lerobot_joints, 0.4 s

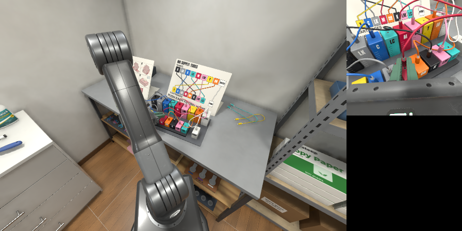R joints -24 48 118 -91 63 164, 517 -12 90, 47 -77 -43, -85 -53 1, 10. Torso joints 427. Base. Head -7 44. Camera -87 -8 672, 71 -9 -70, -12 -99 0
{"j1.pos": -24.2, "j2.pos": 47.8, "j3.pos": 118.5, "j4.pos": -90.6, "j5.pos": 63.5, "j6.pos": 164.4, "grip.pos": 9, "t1.pos": 427.4, "forward.pos": 0.0, "left.pos": 0.0, "turn_left.pos": 0.0, "pan.pos": -6.8, "tilt.pos": 44.3}

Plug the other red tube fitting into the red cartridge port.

{"j1.pos": -24.7, "j2.pos": 49.0, "j3.pos": 118.0, "j4.pos": -90.1, "j5.pos": 65.2, "j6.pos": 165.2, "grip.pos": 0, "t1.pos": 427.4, "forward.pos": -0.1, "left.pos": -0.1, "turn_left.pos": 0.0, "pan.pos": -6.9, "tilt.pos": 44.3}
